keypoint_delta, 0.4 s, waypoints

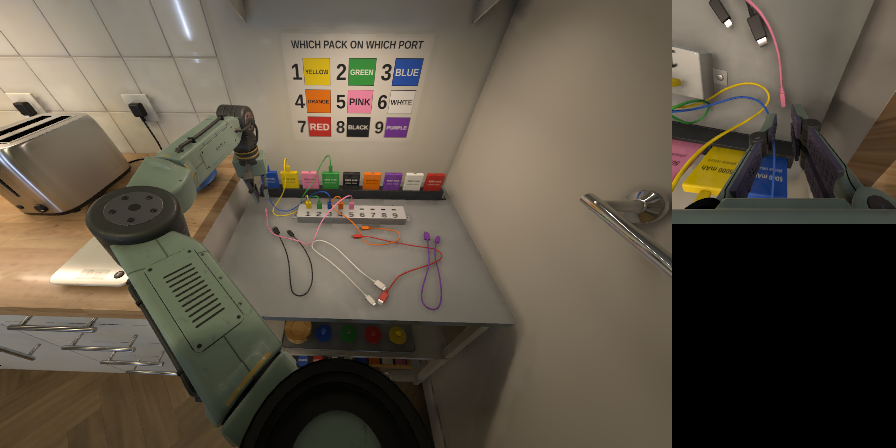R -248 452 597, 0 100 8, -98 1 -18, 18. Base. Head 1 45. Camera 528, 0 70 71, 100 0 0

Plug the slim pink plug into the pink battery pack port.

R501508507495500497497499489 B500500500 E499500
